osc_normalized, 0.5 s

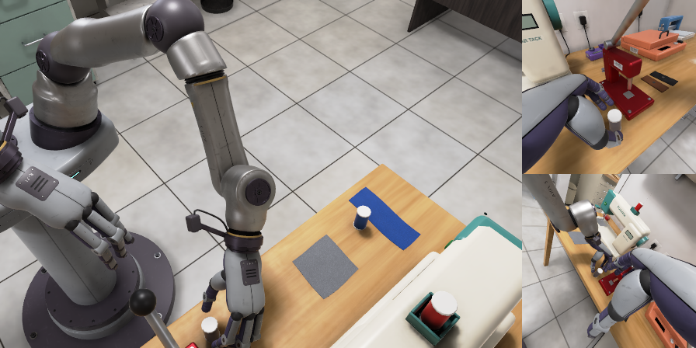R 464 0 246, 0 0 -100, 91 42 0, 106, tips 16 -12 136, 28 115 137, 5 116 138, -18 116 134. L 641 78 51, -17 -47 -87, -94 34 0, 54, tips 16 -17 136, 26 -87 138, 6 -87 138, -15 -87 134. Camera 896 -64 815, -44 45 -78, 72 70 0

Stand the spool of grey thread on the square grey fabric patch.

[0.000, 0.000, 0.000, 0.000, 0.000, 0.000, -1.00, 0.000, 0.000, 0.000, 0.000, 0.000, 0.000, 0.000, 0.000, 0.000, 0.000, 0.000, 0.000, -0.017, -0.051, -0.094, 0.000, 0.000, 0.000, -0.02, 0.000, 0.000, 0.000, 0.000, 0.000, 0.000, 0.000, 0.000, 0.000, 0.000, 0.000, 0.000]
